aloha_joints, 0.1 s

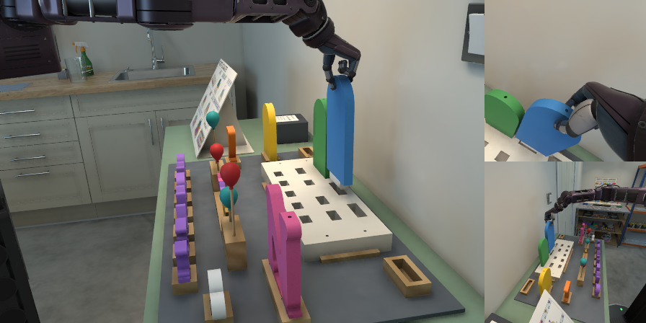R joints 82 67 -86 74 69 -48 45, 596 -442 293, 13 13 -98, 89 -44 6, 8, tips 13 25 104, 13 52 105, 6 38 53, -9 36 47, -18 35 43. Torso joints 828. Base. Camera -62 -1059 463, 51 79 -36, 83 -56 -6
[1.431, 1.162, -1.497, 1.287, 1.202, -0.841, 0.777, 0.09, 0.013, 0.025, 0.104, 0.013, 0.052, 0.105, 0.006, 0.038, 0.053, -0.009, 0.036, 0.047, -0.018, 0.035, 0.043, 0.828, 0.000, 0.000, 0.000]

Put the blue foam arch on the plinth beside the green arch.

[1.427, 1.159, -1.498, 1.287, 1.198, -0.838, 0.783, 0.00, 0.014, 0.037, 0.100, 0.015, 0.041, 0.101, 0.006, 0.037, 0.053, -0.009, 0.036, 0.047, -0.018, 0.035, 0.043, 0.828, 0.000, 0.000, 0.000]
